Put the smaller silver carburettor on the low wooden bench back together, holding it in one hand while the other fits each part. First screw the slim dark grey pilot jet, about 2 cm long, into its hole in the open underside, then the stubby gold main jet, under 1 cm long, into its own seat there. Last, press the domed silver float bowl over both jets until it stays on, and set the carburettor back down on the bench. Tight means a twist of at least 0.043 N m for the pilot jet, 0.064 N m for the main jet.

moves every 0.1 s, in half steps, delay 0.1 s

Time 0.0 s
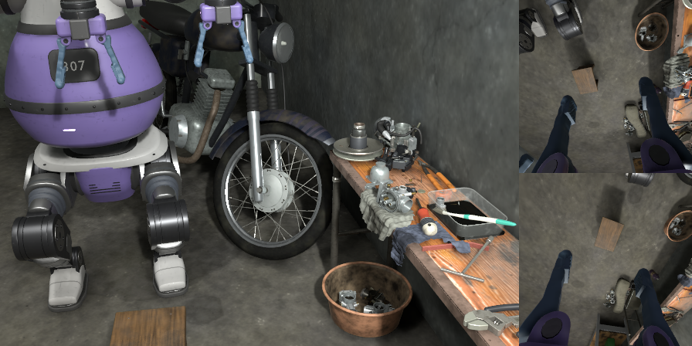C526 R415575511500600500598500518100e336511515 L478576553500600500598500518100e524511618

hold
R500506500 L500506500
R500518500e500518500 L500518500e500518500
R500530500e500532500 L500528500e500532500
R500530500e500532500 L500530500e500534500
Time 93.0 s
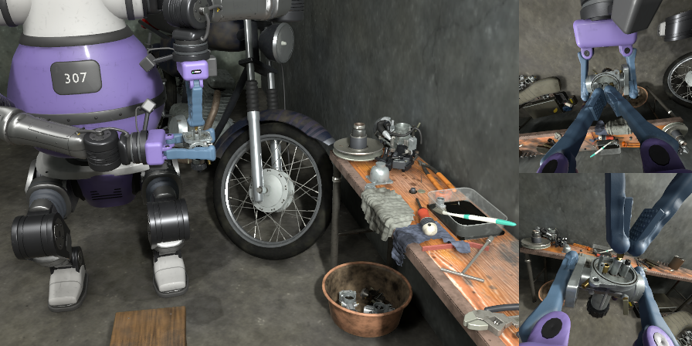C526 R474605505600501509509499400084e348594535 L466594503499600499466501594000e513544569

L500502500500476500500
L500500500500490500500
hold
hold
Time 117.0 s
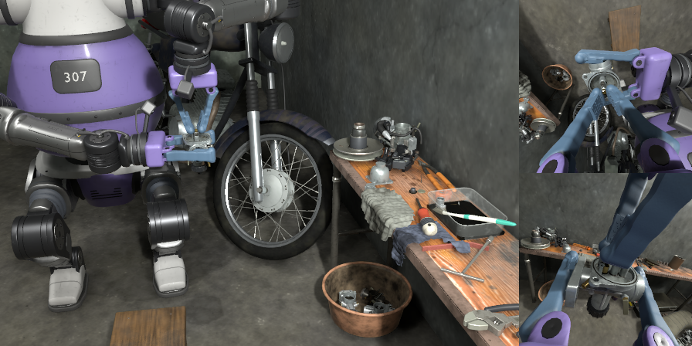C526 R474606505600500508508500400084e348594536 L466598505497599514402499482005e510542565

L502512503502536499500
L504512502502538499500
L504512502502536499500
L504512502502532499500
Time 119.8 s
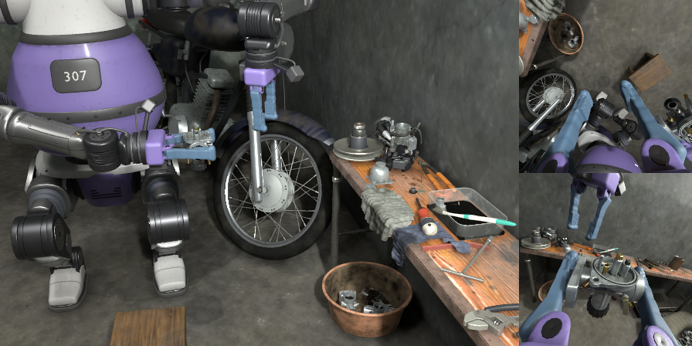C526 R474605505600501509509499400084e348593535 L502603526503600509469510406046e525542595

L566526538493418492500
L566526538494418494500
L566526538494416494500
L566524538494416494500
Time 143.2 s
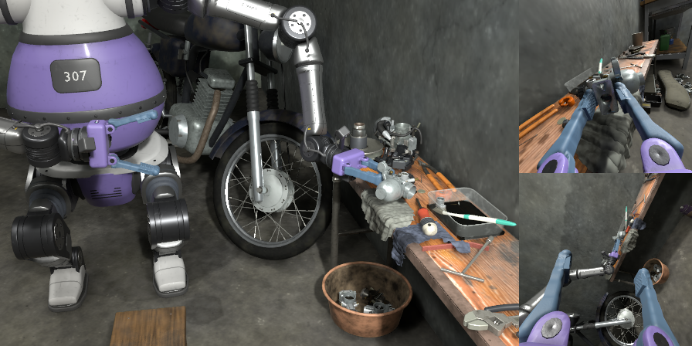C526 R447603501599507514495599490100e318583520 L570641534565504424425495435028e523567610

L500522500
L500526500
L499520498
L500514500
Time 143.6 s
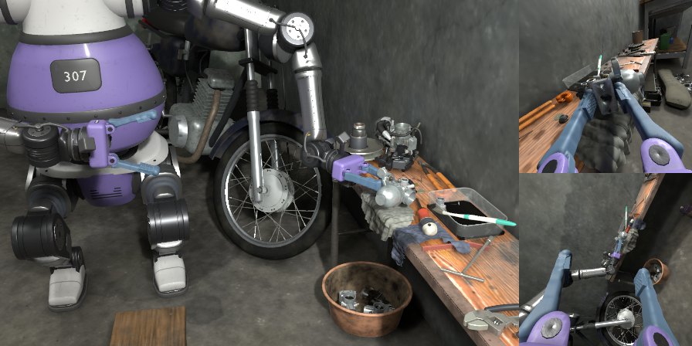C526 R447603501599507514495599490100e318583520 L570645534565504424424495435028e521571608

L500510500
L500508500
L500504500
L500502500
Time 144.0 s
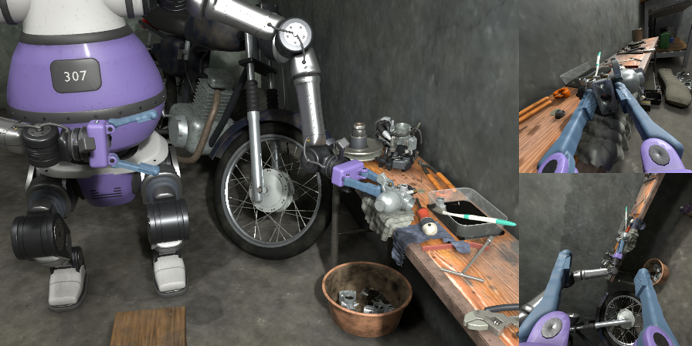C526 R447603501599507514495599490100e318583520 L570648534565504424424495435028e520573607

hold
L500500500
hold
hold
L500498500499500498510
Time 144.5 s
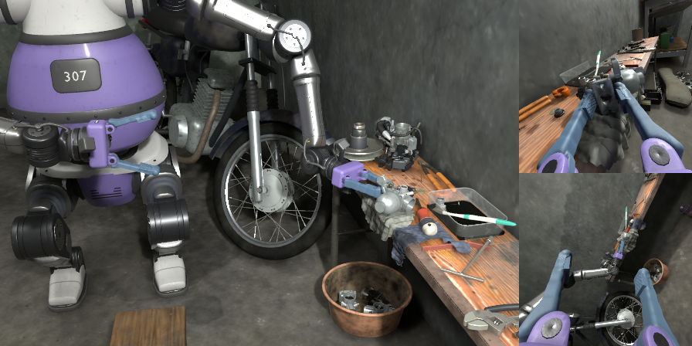C526 R447603501599507514495599490100e318583520 L570649534565504424425495435028e520574607

L500498500499500498504
hold
hold
hold
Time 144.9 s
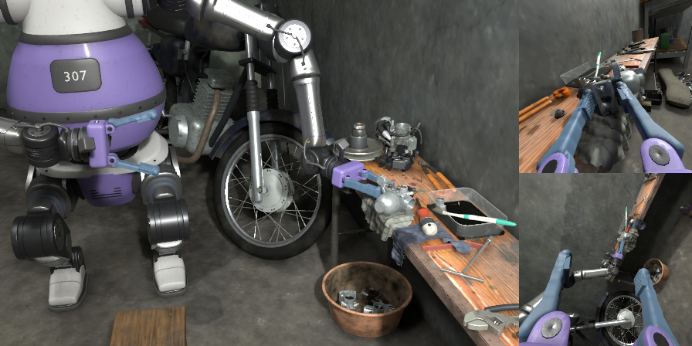C526 R447603501599507514495599490100e318583520 L570648534565503424424495435032e520574606

hold
L498500501501500502508
hold
L500500500
hold
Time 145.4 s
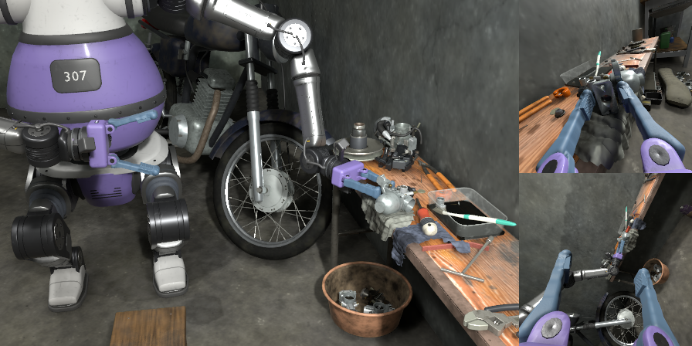C526 R447603501599507514495599490100e318583520 L570648534565504424425495435040e520574607

hold
hold
L498500504
L489498513
L479494524
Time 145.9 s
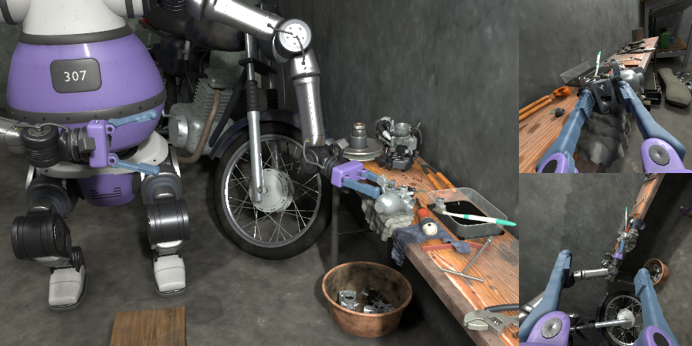C526 R447603501599507514495599490100e318583520 L569649534565504424425495435040e520574607

L476482530
L476468530
L479450524
L485434518
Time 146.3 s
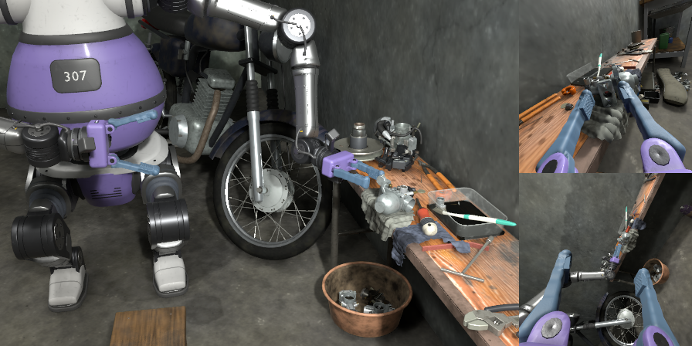C526 R447603501599506514495599490100e318583520 L564643541565504425425495434040e523568612

L489428513
L490432511
L492450507
L496470505
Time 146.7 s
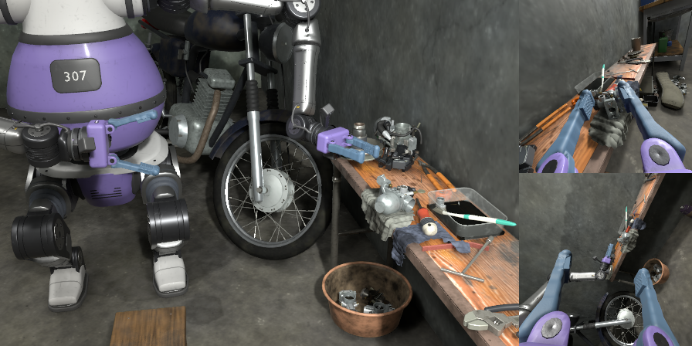C526 R447603501599506514495599490100e318583520 L562630543566504425425495434040e526556621

L499486503
hold
hold
hold
hold
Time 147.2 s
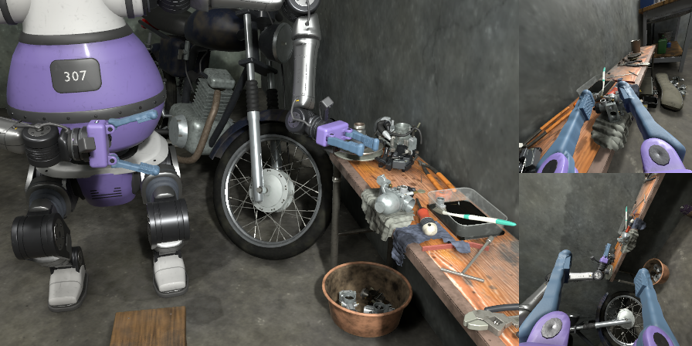C526 R447603502599507514495599490100e318583520 L561626544565504424425495435040e526552623

hold
L500502500
hold
L500502500
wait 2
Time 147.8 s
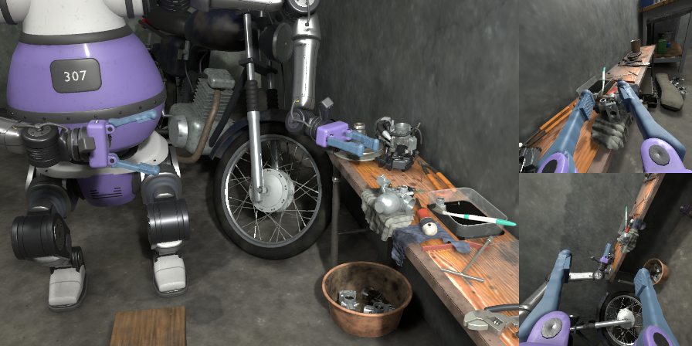C526 R447603501599507514495599490100e318583520 L561626544565504424424495435040e526553623

hold
hold
hold
hold
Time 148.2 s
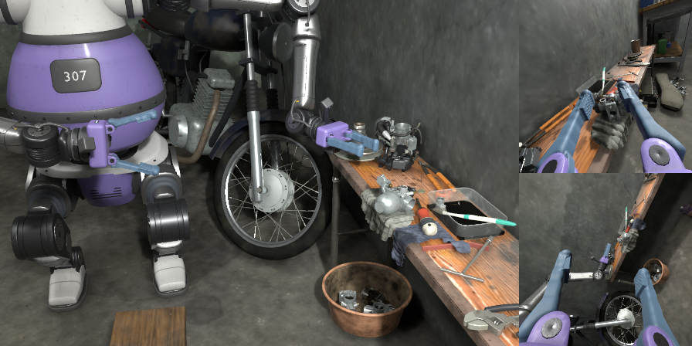C526 R447603501599507514495599490100e318583520 L561626544565504424425495435040e526553623

hold
hold
hold
hold
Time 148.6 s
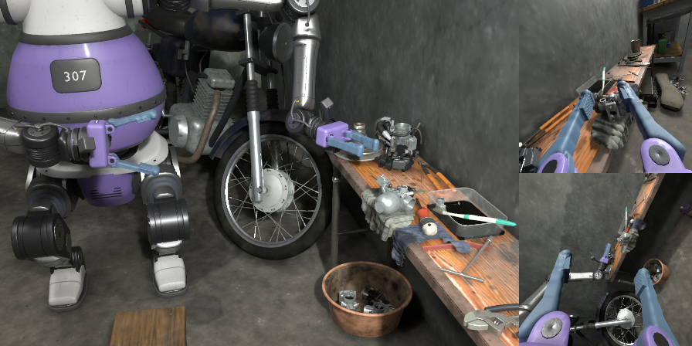C526 R447603501599507514495599490100e318583520 L561626544565504424425495435040e526553623

done
